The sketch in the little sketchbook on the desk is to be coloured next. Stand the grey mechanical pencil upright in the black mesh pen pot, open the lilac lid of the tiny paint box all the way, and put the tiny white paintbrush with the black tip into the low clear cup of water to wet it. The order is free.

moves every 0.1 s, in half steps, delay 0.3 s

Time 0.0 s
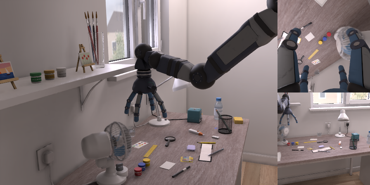C512 R503580530500600500409500541150t500414647i586500647m500586647r414500647e554537491

hold
R500494500
R500482500e500482500
R500466500e500464500
R500454500e500456500
R500450500e498456501
R500452500e498458501
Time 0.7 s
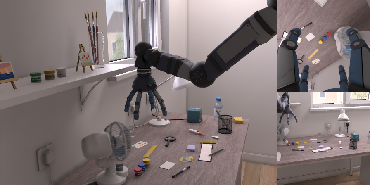C512 R503577530500600500409500541150t500414647i586500647m500586647r414500647e553536491

R500458500e500460500
R500470500e502462499
Re503474498
hold
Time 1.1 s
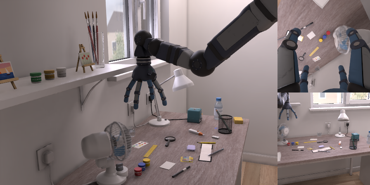C512 R503566530500600500409500541150t500414647i586500647m500586647r414500647e553526491

hold
R500498500
hold
hold
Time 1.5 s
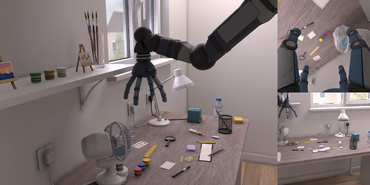C512 R503564530500600500409500541150t500414647i586500647m500586647r414500647e554520491

Ri504500498r496500498
Ri513500494r487500494
Ri518500490r482500490
Ri523500485r477500485
Ri516500489r484500489
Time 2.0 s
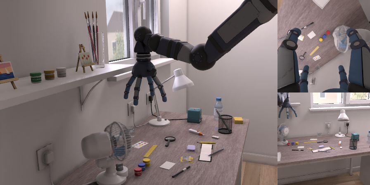C512 R503563530500600500409500541150t500414647i586500646m500586647r414500646e554521491

Ri511500492r489500492
hold
hold
R517520486500508500500t500501500m500499500
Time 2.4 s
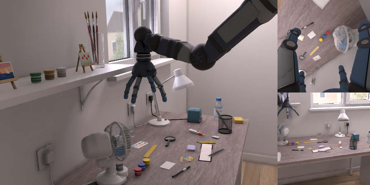C512 R503563530500600500409500541150t500414647i610500633m500586647r390500633e554521491

R538544470500516500500t500505500m500495500
R560566453500524500500t500508500m500492500
R572578443500530500500t500510500m500490500
R581588434500534500500t500510500m500490500
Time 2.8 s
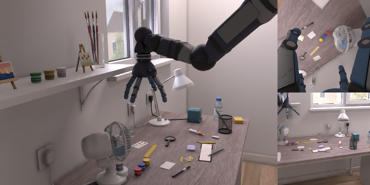C512 R504565529500600500410500544150t500414647i614500629m500585647r386500629e555522490

R581588434500536500500t500508500m500490500
R582590436500536500500t500506500m500490500
R582590436500534500500t500505500m500489500
R581590434500534500500t500506500m500489500
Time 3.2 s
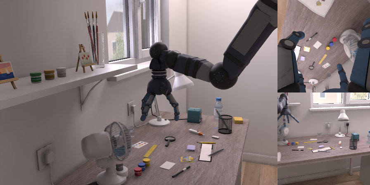C512 R519582517500600500422500562132t500426647i614500629m500574647r386500629e571537478

R581588434500534500500t500507500m500489500
R582588436500536500500t500507500m500489500
R581588437500536500500t500508500m500489500
R579586438500534500500t500508500m500489499
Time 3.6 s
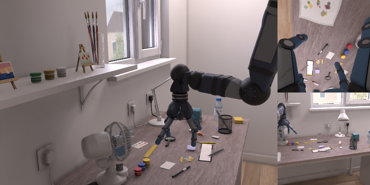C512 R538602503500600500441500581111t500434647i614500629m500561647r386500629e591547462

R574580442500530500500t500508500m500489495
R559562454500524500500t500507500m500488491
R540542469501516502500t500508500m500489488
R519522485501508502500t500509497m500490490
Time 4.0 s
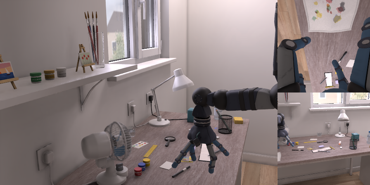C512 R556621489500600500465500594088t500444647i614500629m500548647r386500629e608548449

Rt500510493m500490494
Rt500511490m500490498
Rt500510489m500489500
Rt500510492m500495500
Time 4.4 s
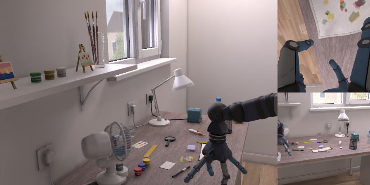C512 R565631482500600500478500598062t500454646i614500629m500533634r386500629e616547443

Rt500509496m500495500
Rt500507499 B503500502
Rt500505500m500498500 B510499505
Rt500505500 B518497509
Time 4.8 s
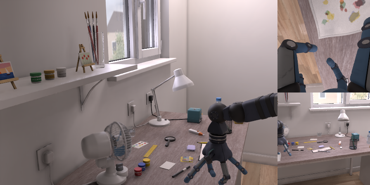C512 R565631482500600500478500598037t500468634i614500629m500522633r386500629e616547443

Rt500506500 B526496514
Rt500503498i499500501m500495497r501500501 B533496518
Rt500500499i500500499m500499500r500500499 B541495522
Rt500501500i500500499m500501500r500500499 B547494525
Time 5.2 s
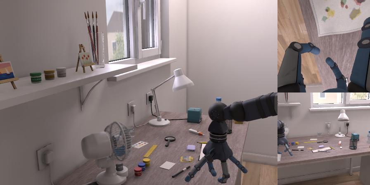C512 R567631485500600500477500597027t500476633i614500629m500519633r386500629e618547447

Ri501500499m500502501r499500499 B553494528
B557494531
B561493533
B565492535
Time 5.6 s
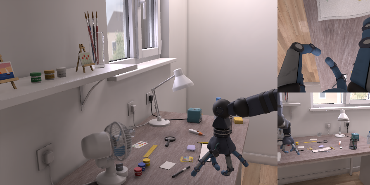C512 R574631498500600500470500595022t500479632i613500630m500518632r387500630e627547463

B568492536
R500500500 B569493537
B569493537
B568493537
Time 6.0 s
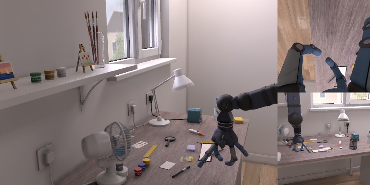C512 R583631518500600500461500592022t500481632i615500629m500518632r385500629e640547489

B567492536
B565493535
B562493533
B557493531
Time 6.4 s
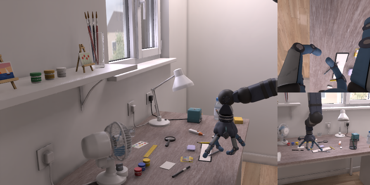C512 R591631542500600500451500587022t500481632i615500629m500518632r385500629e650547519

B552494528
B547495525
B541495522
B534495518
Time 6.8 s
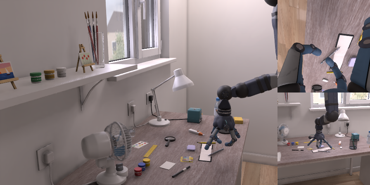C512 R595631564500600500442500581022t500481632i615500629m500518632r385500629e657547548

B526496514
B518498510
B510499506
hold
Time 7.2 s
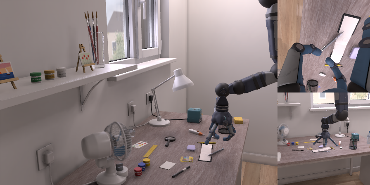C512 R597631580500600500436500577022t500481632i615500629m500518632r385500629e660547567

hold
hold
hold
R501524502
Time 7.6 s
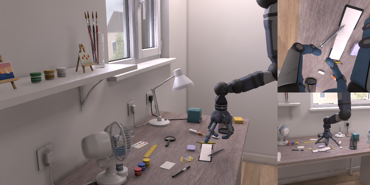C512 R597631584500600500435500576022t500481632i615500629m500518632r385500629e660547573

R504548502
R504550502
R501540502
R501532502
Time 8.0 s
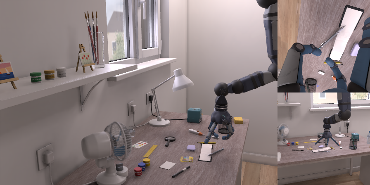C512 R598633584500600500435500576022t500481632i615500629m500518632r385500629e659547573

R503526501
R500524500
R500522500
R500512500
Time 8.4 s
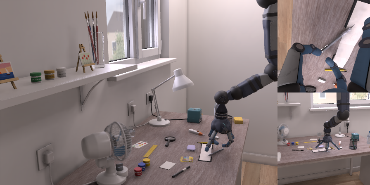C512 R598643584500600500435500576022t500481632i615500629m500518632r385500629e656547573

R500504500
hold
hold
hold
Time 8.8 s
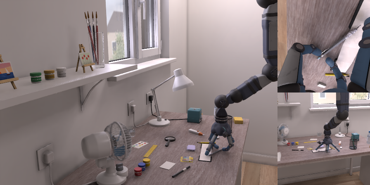C512 R598647584500600500435500576022t500481632i615500629m500518632r385500629e653548574

R500502500
R500506500
R500508500
R500506500
R500506500
R500506500
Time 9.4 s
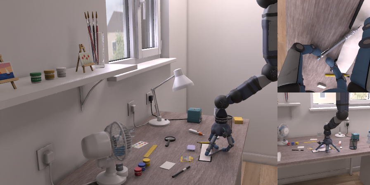C512 R598648584500600500435500576022t500481632i615500629m500518632r385500629e653548574

R500506500
R502508499
R500500500t500500501m500501501
hold
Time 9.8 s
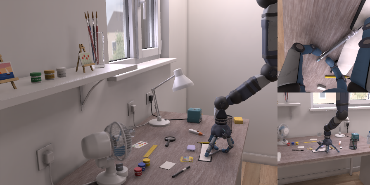C512 R598649584500600500435500576022t500481632i615500629m500518632r385500629e652548574

hold
hold
hold
hold
Rt500501501m500499501
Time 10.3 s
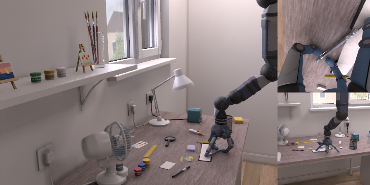C512 R598649584500600500435500576021t500481632i615500629m500519632r385500629e652548574

R502502499t500505500m500495500
hold
Rt500505500m500495500
R500500500t500504500m500495500
Rt500504501
R500502500t500499500m501500500
Rt500501499i498500502m500497498r502500502
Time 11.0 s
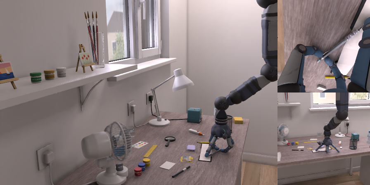C512 R598649584500600500435500576010t500487632i615500629m500513632r385500629e652548574

Rt500502497i494500505m500495496r506500505
Rt500503498i494500505r506500505
Ri494500505m500496498r506500505
Ri494500505r506500505
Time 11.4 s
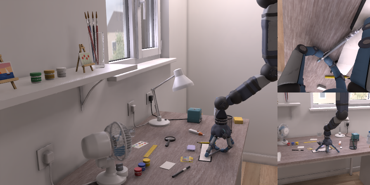C512 R598649584500600500435500576008t500488632i614500629m500512632r386500630e652548574

Ri494500505r506500505
R500498500i494500505r506500505
R502494499i494500505r506500505
R503488501499500498500i494500505
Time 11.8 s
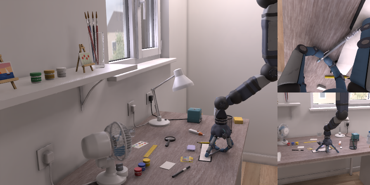C512 R598649584499600500435500576007t500489631i612500631m500511632r390500634e652548574

R502482499i494500505
R498480501500502500500i494500504
R500480500i497500502
R500478500
